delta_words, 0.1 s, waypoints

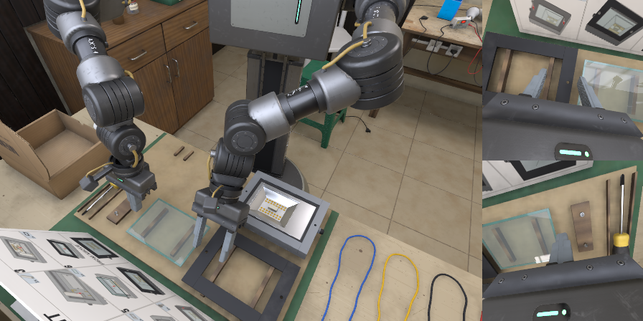R -241 600 396, -7 99 -11, -86 0 51, 0. L -51 593 284, -23 81 -53, -85 10 51, 60. Base. Camera 651, 2 74 68, 100 -3 0

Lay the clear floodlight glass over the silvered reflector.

R down 16 tipaway 0 L down 16 tipaway 0 B500500500
